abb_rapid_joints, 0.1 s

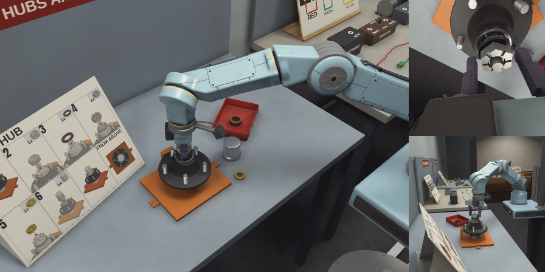R joints -47 61 10 46 -35 88 -25, 502 535 1017, -1 0 -100, 81 -59 0, 50. Torso joints 591. Base. Camera -83 948 1755, 56 -46 -69, -64 -77 0
MoveAbsJ [-46.9,61.2,10.0,45.8,-34.7,87.9,-25.3], vmax, fine, tool0;
g_MoveTo 50.0;
Set_torso [591.3];
Set_base [0.0,0.0,0.0];

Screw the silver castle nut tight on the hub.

MoveAbsJ [-44.3,59.0,15.1,51.3,-38.2,84.8,-49.6], vmax, fine, tool0;
Set_base [0.0,-0.1,0.0];
